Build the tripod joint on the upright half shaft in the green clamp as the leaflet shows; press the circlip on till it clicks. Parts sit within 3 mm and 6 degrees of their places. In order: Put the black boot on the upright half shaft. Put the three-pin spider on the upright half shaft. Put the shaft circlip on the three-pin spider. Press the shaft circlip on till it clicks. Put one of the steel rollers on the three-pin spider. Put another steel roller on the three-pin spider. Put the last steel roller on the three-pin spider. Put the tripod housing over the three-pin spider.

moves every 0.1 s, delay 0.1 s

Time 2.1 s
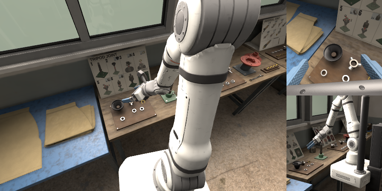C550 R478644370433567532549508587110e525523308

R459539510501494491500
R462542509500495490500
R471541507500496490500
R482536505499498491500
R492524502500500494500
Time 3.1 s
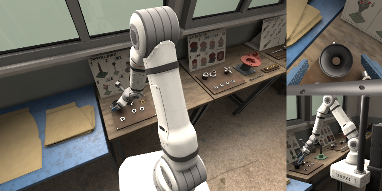C550 R461667374444579526542500591110e508535325

R493514505
R491520507
R492519506
R494518503500501501500
R497515502
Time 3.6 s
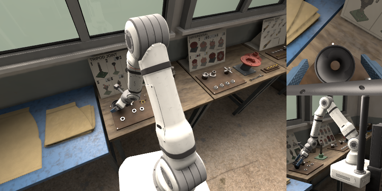C550 R457677377444578526543500590110e503542332

R499509501500500500500
hold
hold
R500500499500500500460
R500500500500500500460
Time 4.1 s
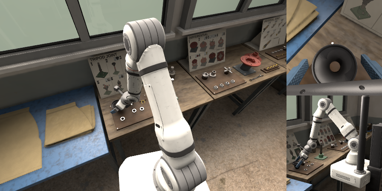C550 R457678377444579526542500591110e502544334

R500500500500500500460
R500499500500500500460
R500500500500500500460
R500500500500500500460
R500500500500500500490
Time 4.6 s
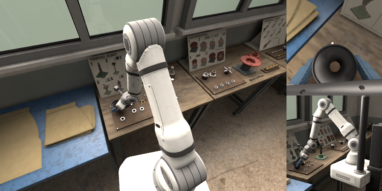C550 R457678377444579526542500591083e502544334

R500500500500500500490
R500500500500500500490
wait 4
R500485500
R501470500
R506457502501502501500
R513454505502503502500
R525456511501506503500
